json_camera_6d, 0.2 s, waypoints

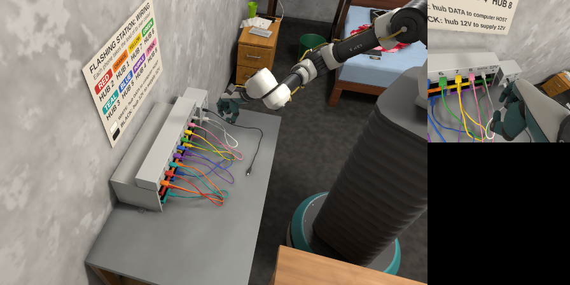R 39 -82 1120, -21 82 54, -53 -56 63, 10, tips 18 29 106, 17 65 108, 6 43 75, -10 40 66, -21 39 60. Base. Camera 1768, 0 -65 -76
{"arm": {"position": [0.039, -0.082, 1.120], "rotation": [-0.819, 0.154, -0.553, -0.534, -0.559, 0.635], "gripper": 0.010, "thumb": [0.018, 0.029, 0.106], "index": [0.017, 0.065, 0.108], "middle": [0.006, 0.043, 0.075], "ring": [-0.010, 0.040, 0.066], "little": [-0.021, 0.039, 0.060]}, "base": [0.000, 0.000, 0.000]}

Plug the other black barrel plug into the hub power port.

{"arm": {"position": [0.081, -0.067, 1.107], "rotation": [-0.680, 0.248, -0.690, -0.705, -0.479, 0.523], "gripper": 0.010, "thumb": [0.018, 0.029, 0.106], "index": [0.017, 0.065, 0.108], "middle": [0.006, 0.043, 0.075], "ring": [-0.010, 0.040, 0.066], "little": [-0.021, 0.039, 0.059]}, "base": [0.000, 0.000, 0.000]}
